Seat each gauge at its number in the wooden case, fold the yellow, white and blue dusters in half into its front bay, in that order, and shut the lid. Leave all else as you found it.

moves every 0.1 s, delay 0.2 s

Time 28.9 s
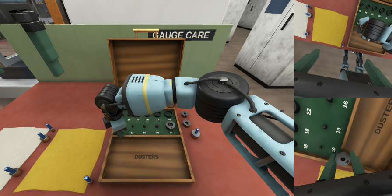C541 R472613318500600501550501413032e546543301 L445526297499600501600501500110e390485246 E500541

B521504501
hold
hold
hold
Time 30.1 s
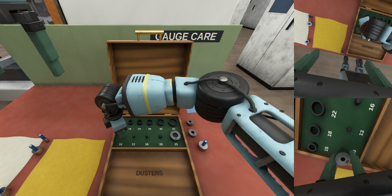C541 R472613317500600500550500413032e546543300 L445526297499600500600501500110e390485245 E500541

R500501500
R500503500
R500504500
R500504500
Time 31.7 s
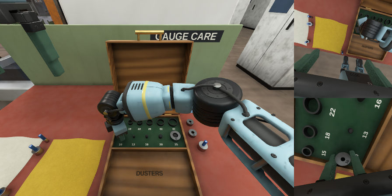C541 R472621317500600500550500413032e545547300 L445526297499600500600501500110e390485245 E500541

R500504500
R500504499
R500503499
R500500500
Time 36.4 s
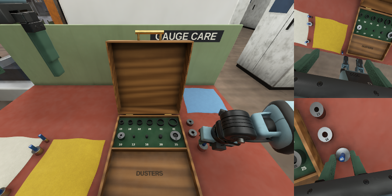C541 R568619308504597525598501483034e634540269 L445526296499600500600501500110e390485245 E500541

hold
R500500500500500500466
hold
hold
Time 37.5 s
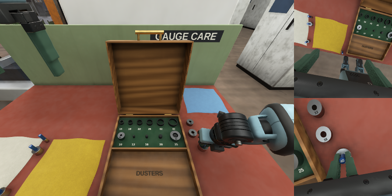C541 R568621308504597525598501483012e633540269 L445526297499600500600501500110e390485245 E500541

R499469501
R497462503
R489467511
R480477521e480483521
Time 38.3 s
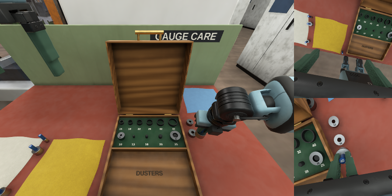C541 R560603316504597525598500483012e627531275 L445526297499600500600501500110e390485245 E500541

R471499529
R471500529
R473504527
R477506523
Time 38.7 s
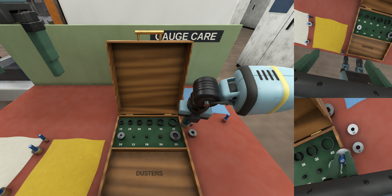C541 R547603329504597525598500483012e614530286 L445526297499600500600501500110e390485245 E500541

R487510513
R496511504
R501508500
hold
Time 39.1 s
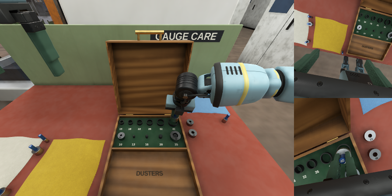C541 R537607338504597525598500483012e603534293 L445526297499600500600501500110e390485245 E500541

hold
hold
R500500499
R500501500
R500503500
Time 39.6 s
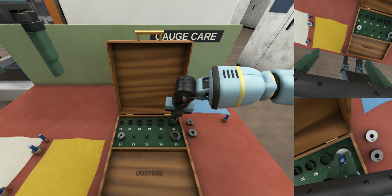C541 R538608339504597525598501483012e603534294 L445526297499600500600501500110e390485245 E500541

R500504500
R500504500
R500504500
R500505500
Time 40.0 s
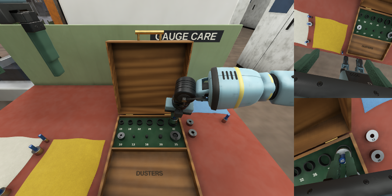C541 R538610339504597525598501483012e603535294 L445526297499600500600501500110e390485245 E500541

R500505500
R500504500e498500501
R500504500e498500501
R500504500e498500501
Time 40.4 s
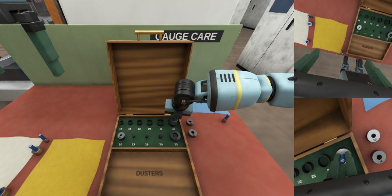C541 R538612339504597525598501483012e602536294 L445526297499600500600501500110e390485245 E500541

R500505499
R500504499
R500504500
R500504500
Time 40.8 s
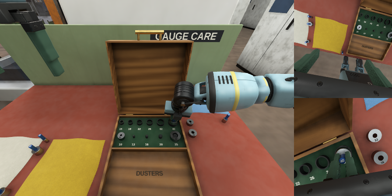C541 R538614339504597526598501483012e602537294 L445526296499600500600501500110e390485245 E500541

R500499500
hold
hold
hold
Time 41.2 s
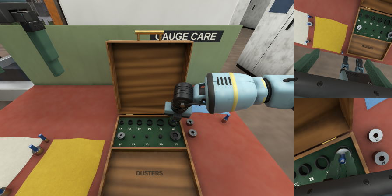C541 R538615339504597525598500483012e602537295 L445526296499600500600501500110e390485245 E500541

hold
hold
R500500500500500500516
hold
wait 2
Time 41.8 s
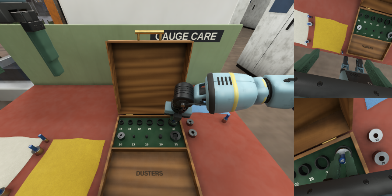C541 R538615339504597525598501483023e602537294 L445526296499600500600501500110e390485245 E500541

hold
hold
R500491498
R501481495500500499503
R504473492500501500500
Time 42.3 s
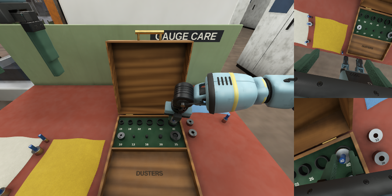C541 R538614338504597525598500483028e602536294 L445526296499600500600501500110e390485245 E500541

R508471490498503500505
R512479490497508501500
R514492491495513503505
R518500491494516503500
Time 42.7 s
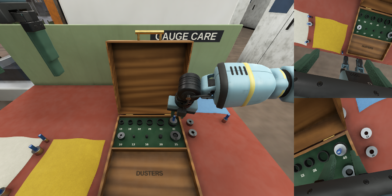C541 R541603335505597523597500477036e606531291 L445526296500600500600500500110e390485245 E500541

R520503491494516503504
R520504490494515503500
R520504490494515503505e515501490
R520503490494516503500
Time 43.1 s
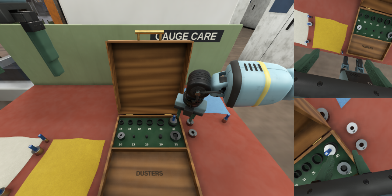C541 R549603330505599513589502455045e613532287 L445526296500600500600500500110e390485245 E500541

R520504491494516503504
R517507492494515503500
R514512493494514503500
R511524495496508502500
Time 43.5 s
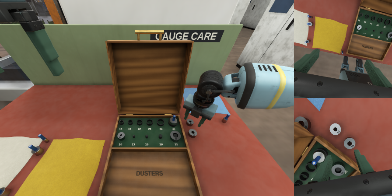C541 R557605326502600503576501435054e619534283 L445526296500600500600500500110e390485245 E500541

R508535497
R504539498e500515502
R502536499e495513505
R500527500
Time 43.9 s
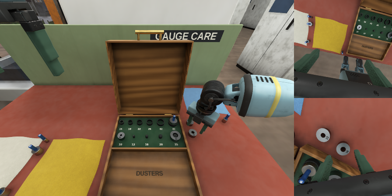C541 R561619325500600499571500429054e621540283 L445526296499600500600501500110e390485245 E500541

R500518500
R500509500
hold
hold
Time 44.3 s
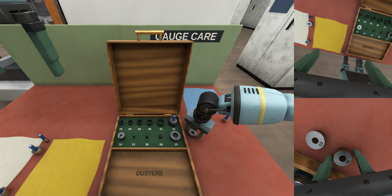C541 R561627325500600500571500429054e620544284 L445526297499600500600501500110e390485245 E500541

R500499500500500500460
R500500500500500500460
R500500500500500500460
R500500500500500500462
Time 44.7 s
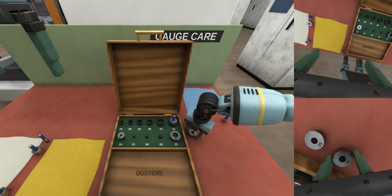C541 R561628325500600500571500429038e620544284 L445526297499600500600501500110e390485245 E500541

hold
hold
R500490499
R500479499
R498466499
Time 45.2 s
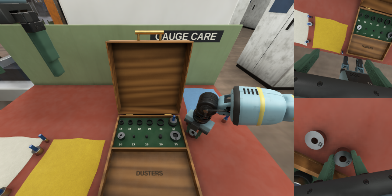C541 R561626325500600500571500429038e620543283 L445526297499600500600501500110e390485245 E500541

R494460497
R480467496
R466480495e479486515
R457491496
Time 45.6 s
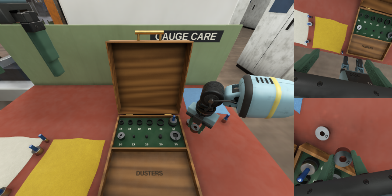C541 R557612324500600500571500429038e620537283 L445526297499600500600501500110e390485246 E500541

R454497496
R453501496
R454501495
R454501495
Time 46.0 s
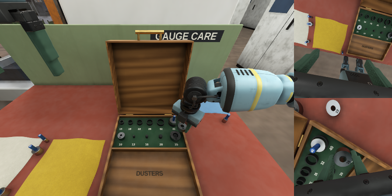C541 R538609321501600500571499429038e606535292 L445526296499600500600501500110e390485245 E500541

R454501496e460499516
R454501496
R455500496
R458504495
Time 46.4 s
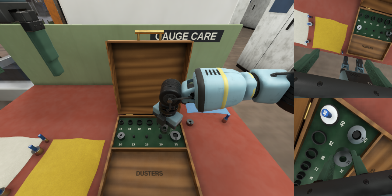C541 R518610319501600500571499429038e589535299 L445526296499600500600501500110e390485245 E500541

R464507496
R479511498
R493512500
R500509500
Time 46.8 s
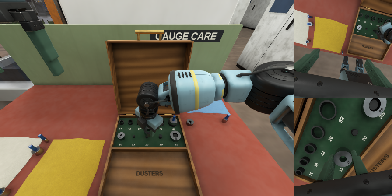C541 R503613317501600500571499429038e576538302 L445526296499600500600501500110e390485245 E500541

hold
R500500500
hold
hold
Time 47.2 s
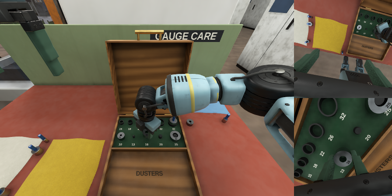C541 R503615318500600500571500429038e575540302 L445526296499600500600501500110e390485245 E500541

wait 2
R500500499
R499501499
R499503499
R500504499
R500505500
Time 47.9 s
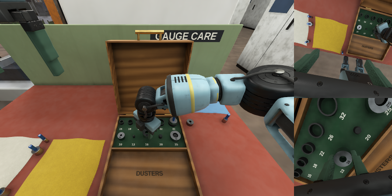C541 R502616317500600500571500429038e575540302 L445526296499600500600501500110e390485245 E500541

R500505500
R500505500
R500505500
R500505500
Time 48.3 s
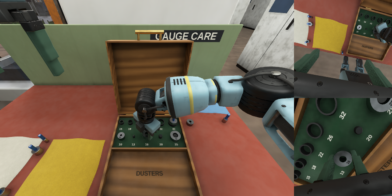C541 R502618317500600500571499430038e575541302 L445526296499600500600501500110e390485245 E500541

R500504500
R500504500
R500504500
R500504500
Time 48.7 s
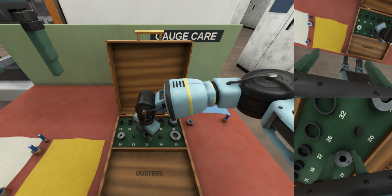C541 R502620317500600500571500429038e574543302 L445526296499600500600501500110e390485245 E500541

R500504500
R500503500
R500499500
hold
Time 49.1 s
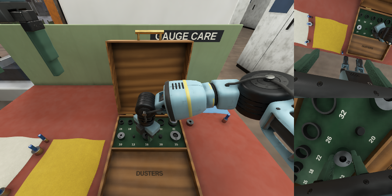C541 R502622317500600500571500429038e574543302 L445526296499600500600501500110e390485245 E500541

hold
hold
hold
hold
R500500500500500500510
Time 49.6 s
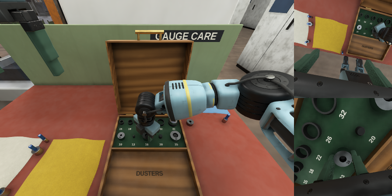C541 R502622317500600500571500429038e574543302 L445526296499600500600501500110e390485245 E500541

R500500500500500500509
hold
hold
hold
